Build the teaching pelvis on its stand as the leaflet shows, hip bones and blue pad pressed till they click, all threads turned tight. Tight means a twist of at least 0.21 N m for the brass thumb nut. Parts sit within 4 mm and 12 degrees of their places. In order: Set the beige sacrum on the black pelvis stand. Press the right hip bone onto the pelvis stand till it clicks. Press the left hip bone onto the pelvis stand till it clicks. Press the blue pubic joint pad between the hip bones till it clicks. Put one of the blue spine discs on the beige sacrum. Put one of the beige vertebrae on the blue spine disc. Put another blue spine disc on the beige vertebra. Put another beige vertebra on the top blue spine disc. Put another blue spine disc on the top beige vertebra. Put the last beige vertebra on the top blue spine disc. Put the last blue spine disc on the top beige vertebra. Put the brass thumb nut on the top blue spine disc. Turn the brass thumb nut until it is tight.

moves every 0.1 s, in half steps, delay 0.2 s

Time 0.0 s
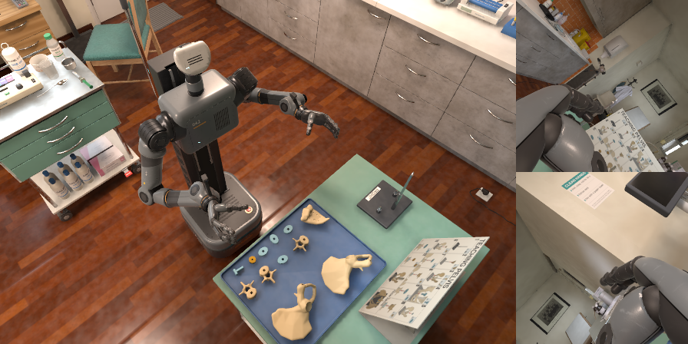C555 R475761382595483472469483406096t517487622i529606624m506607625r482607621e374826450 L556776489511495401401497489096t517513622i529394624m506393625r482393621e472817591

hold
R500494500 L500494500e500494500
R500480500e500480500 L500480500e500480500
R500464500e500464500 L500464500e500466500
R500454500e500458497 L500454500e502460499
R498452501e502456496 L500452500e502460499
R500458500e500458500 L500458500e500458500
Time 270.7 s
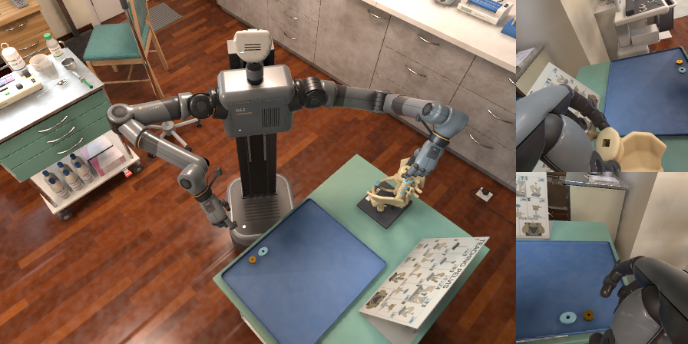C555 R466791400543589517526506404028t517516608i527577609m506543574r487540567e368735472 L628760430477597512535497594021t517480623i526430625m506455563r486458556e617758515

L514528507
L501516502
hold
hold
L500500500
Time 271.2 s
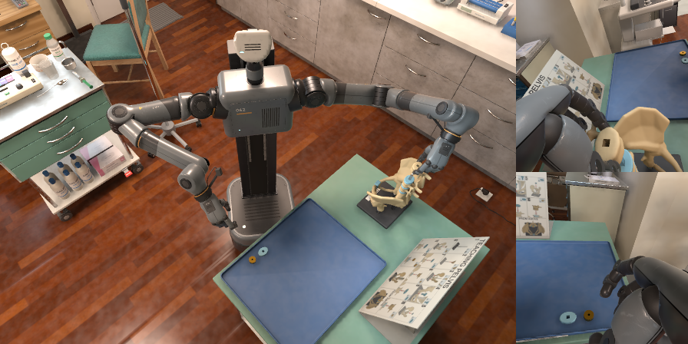C555 R466791400543589517526506404028t517516608i527577609m506543574r487540567e368735472 L636764434476596512533496594021t517480623i526430625m506455563r486458556e617757518

L500502500499498498500
L500502500495494497500
L497504500493492495500
L496504501493492495500
L497508500496494498500
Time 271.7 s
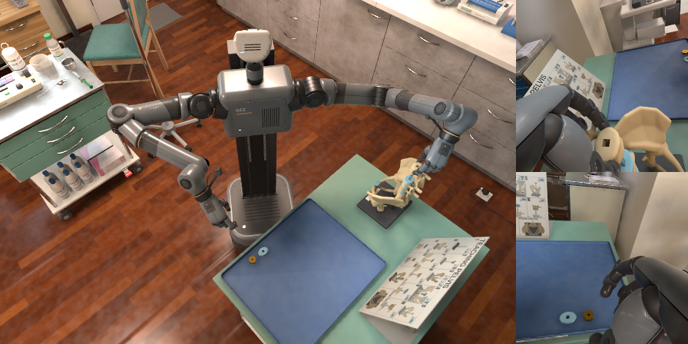C555 R466791400543589517526506404028t517516608i527577609m506543574r487540567e368735472 L636765434478597509530498595021t517480623i526430625m506455563r486458556e616760520

L499518498497496500500
L500524500
L500526500
L500524500
L498524501
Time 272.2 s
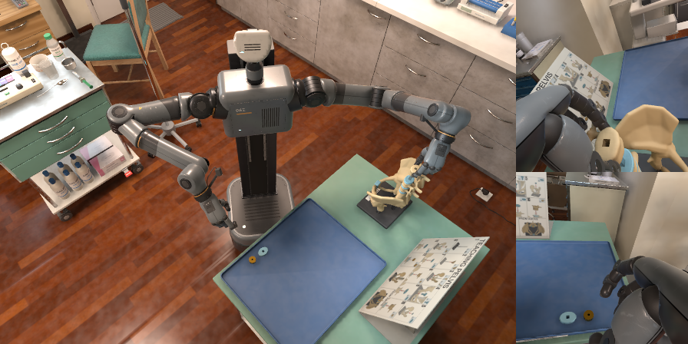C555 R466791400543589517526506404028t517516608i527577609m506543574r487540567e368735472 L635769434479598506526500596021t517480623i526430625m506455563r486458556e615764522

L498526501
L499526498
L500524497
L500522500
L500516500
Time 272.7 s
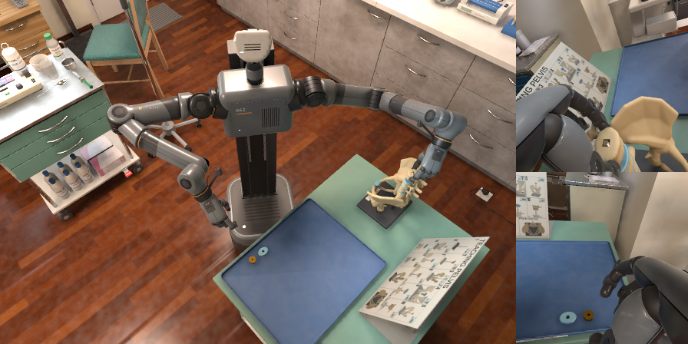C555 R466791400543589517526506404028t517516608i527577609m506543574r487540567e368735472 L635776433479598506526500596021t517480623i526430625m506455563r486458556e614767524

L500508500
hold
hold
hold
Lt502488498i499511497
Lt501497501i500500501m500500502
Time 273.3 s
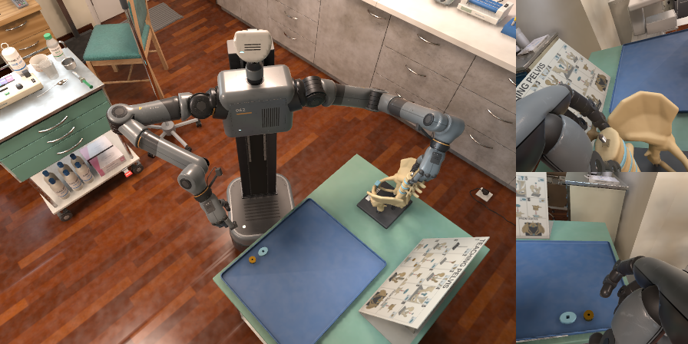C555 R466791400543589517526506404028t517516608i527577609m506543574r487540567e368735472 L635779433479598506526500596021t517480623i526430625m506455563r486458556e614768524

Lt501513502i502482502m500501505r500501503
Lt500527500i502472501m500500506r500501505
Lt500529498i503471498m500501508r500500507
Lm500500507r500501506
Lt500510497i501492497r500501505
hold
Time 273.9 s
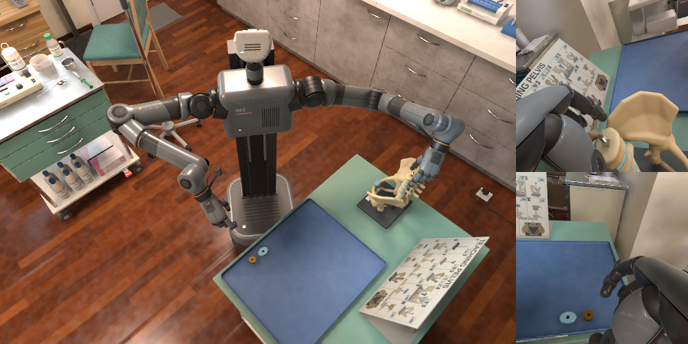C555 R466791400543589517526506404028t517516608i527577609m506543574r487540567e368735472 L635779433479598506526500596062t517506624i528400626m506456571r487458562e614768524

Lm500500501
Lt500499501i500498500r500500501
L496484498t500488502i500503500
L490460498t500483500i499509500
L465460490t500488500i499512499
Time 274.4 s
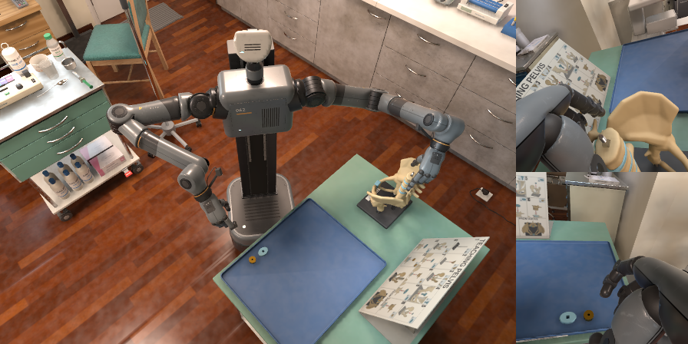C555 R466791400543589517526506404028t517516608i527577609m506543574r487540567e368735472 L635779433479598506526500596069t517512622i529398625m506456575r487460566e614768524

L430482478t500493500i499511495
L406504469t500498501i499511488e496508508
L398512465i500505493
L399514467t500500496i500503493
L401514468t500495491i500502495
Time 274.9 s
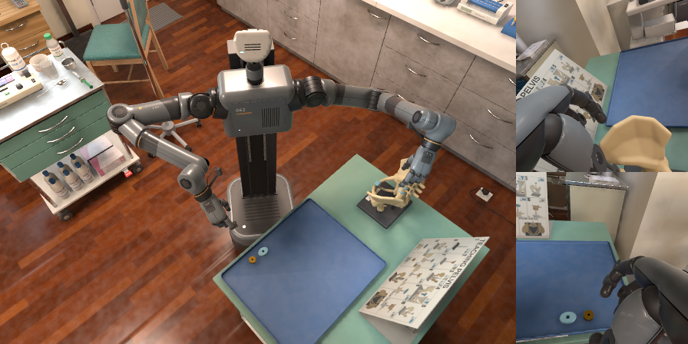C555 R465791400543589517526506404028t517516608i527577609m506543574r487540567e368735472 L619774428479598506526500596043t517496625i527418617m506456575r487460567e614767524

L399512467500504503500t500490487i500502497
L401512466501508504500t500488496i499507499m500500499r500500499
L400512464504508505500t500502500i500501499m500501500r500501500e508484470
L401512466504510505500t500500497i500499500m500501500r500501500e509480464
L401510466502512506500t501493496i500506498m500500499r500500499
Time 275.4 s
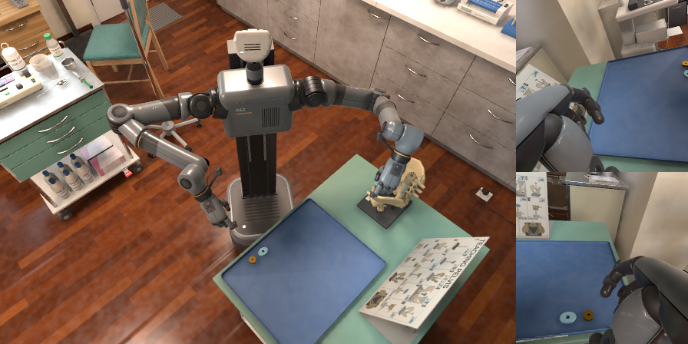C555 R466791400543589517526506404028t517516608i527577609m506543574r487540567e368735472 L592777419478597508530499595030t517486615i527423612m506456575r487460566e615766519

L401510466502512506500t500500496i500499499m500499500r500499500
L400512464504512507500t500498500i500503499
L400512464504512507500t499504497i500495500m500500501r500500501
L400512464504512507500
L400514464502512506500t500502498
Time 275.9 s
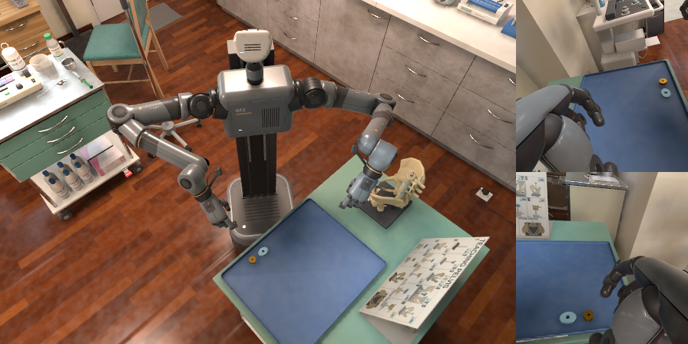C555 R466791400543589517526506404028t517516608i527577609m506543574r487540567e368735472 L564780410475596515541496591029t517485612i527424611m506456575r487459566e615763503

L400516464502512506500
L401518466504512507500
L404528466504510507500
L409544466502510506500
L416560468501510504500
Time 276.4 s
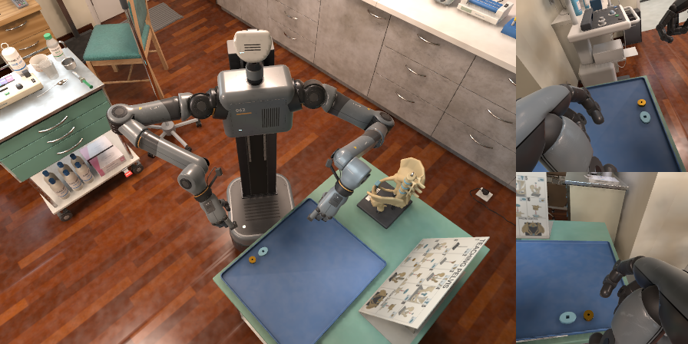C555 R466791400543589517526506404028t517516608i527577609m506543574r487540567e368735472 L537785401472593522551495586032t517487610i527421611m506456575r487460567e607770482

L427572472501508504500
L431580474501508504500
L435584476501508504500
L435584476501508504500
L435584476501508504500
